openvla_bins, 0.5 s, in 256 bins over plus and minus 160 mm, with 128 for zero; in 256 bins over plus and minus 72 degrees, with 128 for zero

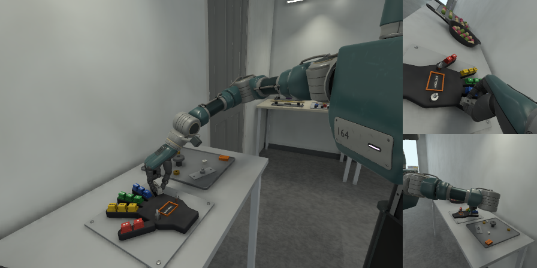R -138 172 635, -3 96 27, -86 11 -50, 2, tips 16 36 124, 16 60 125, 7 45 63, -10 42 56, -22 42 51. Base. Camera 407, -3 -95 -31

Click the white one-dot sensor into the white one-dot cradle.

128 122 126 128 128 128 16 128 125 129 128 131 128 128 128 128 128 128 128 128 128 128 128 128 128
